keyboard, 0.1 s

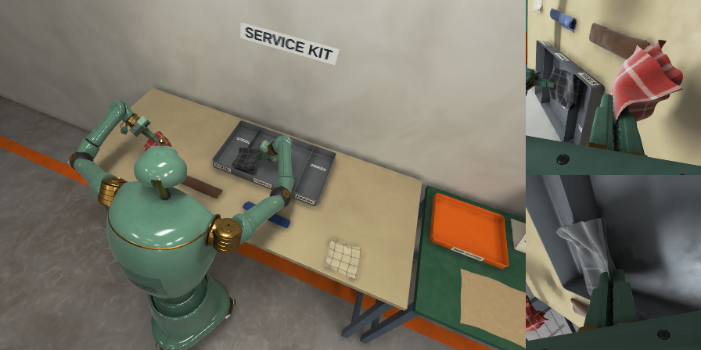R 44 1193 1060, -61 77 21, 71 64 -30, 3. L -453 1083 1046, 71 65 -27, -61 76 23, 4. Base. Camera 1287, 5 78 62, 100 -7 0

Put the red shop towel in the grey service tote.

R> d5 f9 s2 i1 j1 x3 L> x4
